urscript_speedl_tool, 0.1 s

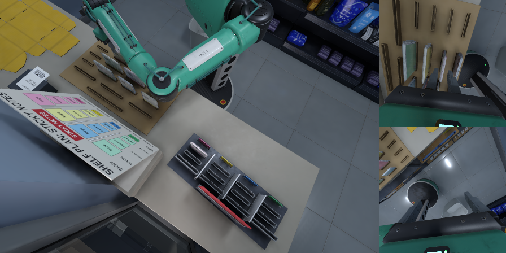R -344 456 1000, 0 100 0, -51 1 86, 110. L -285 684 605, 0 100 0, 56 0 83, 24. Base. Camera 795, 7 94 32, 100 -8 0

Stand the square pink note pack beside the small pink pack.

speedl(in_tool([0.000, 0.000, 0.000, 0.00, 0.00, 0.00]), a=5) # right
rq_move(0) # right
speedl(in_tool([0.002, -0.001, 0.045, 0.00, 0.00, 0.00]), a=5) # left
rq_move(200) # left
set_base([0.000, 0.000, 0.00])
